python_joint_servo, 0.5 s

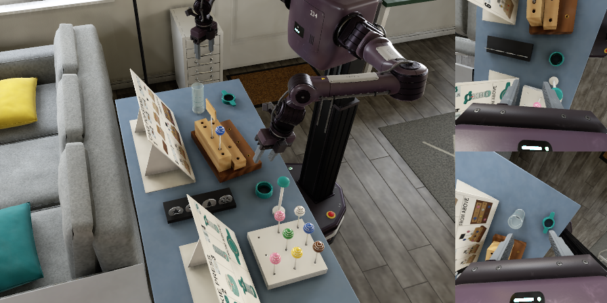R joints 128 63 -125 120 -81 14 32, 407 -287 273, 0 0 -100, -93 -36 0, 70. L joints 122 69 -124 104 -67 11 29, 511 332 267, 23 -18 -96, -97 8 -24, 46. Torso joints 867. Base. Camera 1082 1094 1257, -35 -61 -71, -87 49 2
right.servo_j([2.240, 1.098, -2.186, 2.102, -1.421, 0.241, 0.564])
right.gripper.move(0.070)
left.servo_j([2.134, 1.205, -2.158, 1.808, -1.172, 0.200, 0.504])
left.gripper.move(0.046)
torso.move(0.867)
base.move(0.000, 0.000, 0.000)

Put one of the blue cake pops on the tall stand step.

right.servo_j([2.241, 1.095, -2.185, 2.099, -1.423, 0.244, 0.563])
left.servo_j([2.057, 1.427, -2.196, 1.833, -1.080, -0.152, 0.231])
torso.move(0.866)
